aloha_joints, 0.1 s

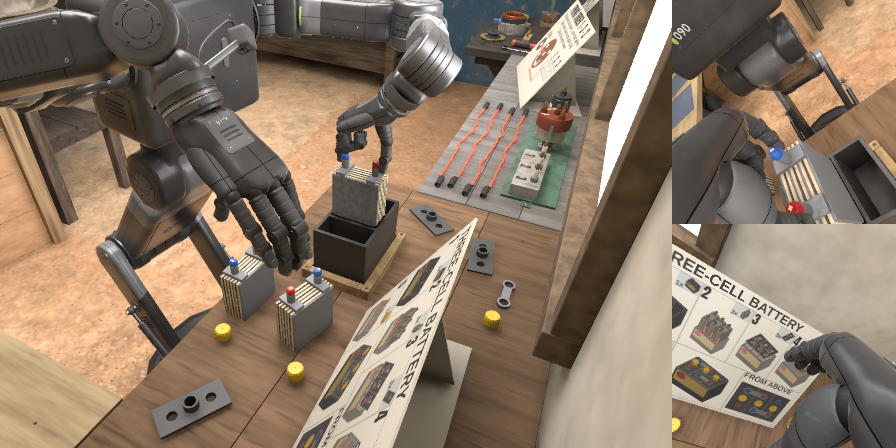R joints 122 65 -103 112 -99 74 -131, 472 -290 340, 0 0 -100, 100 0 0, 96, tips 15 -12 123, 21 106 124, 4 106 125, -13 107 122, -28 104 102. L joints 90 21 -85 84 125 -106 -103, 379 65 233, 0 0 -100, 99 14 0, 45, tips 15 -7 125, 15 -88 126, 6 -45 63, -10 -43 56, -22 -42 51. Torso joints 343. Base. Camera 780 -587 671, -46 65 -61, 81 58 2
[1.576, 0.374, -1.483, 1.468, 2.185, -1.842, -1.797, 0.46, 0.015, -0.007, 0.125, 0.015, -0.088, 0.126, 0.006, -0.045, 0.063, -0.010, -0.043, 0.056, -0.022, -0.042, 0.051, 2.135, 1.129, -1.806, 1.961, -1.733, 1.292, -2.281, 1.00, 0.015, -0.012, 0.123, 0.021, 0.106, 0.124, 0.004, 0.106, 0.125, -0.013, 0.107, 0.122, -0.028, 0.104, 0.102, 0.343, 0.000, 0.000, 0.000]

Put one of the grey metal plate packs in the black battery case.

[1.571, 0.374, -1.482, 1.467, 2.180, -1.840, -1.799, 0.31, 0.018, -0.046, 0.117, 0.018, -0.050, 0.119, 0.006, -0.045, 0.063, -0.010, -0.043, 0.056, -0.022, -0.042, 0.051, 2.135, 1.130, -1.806, 1.963, -1.734, 1.292, -2.281, 1.00, 0.015, -0.012, 0.123, 0.021, 0.106, 0.124, 0.004, 0.106, 0.125, -0.013, 0.107, 0.122, -0.028, 0.104, 0.102, 0.343, 0.000, 0.000, 0.000]
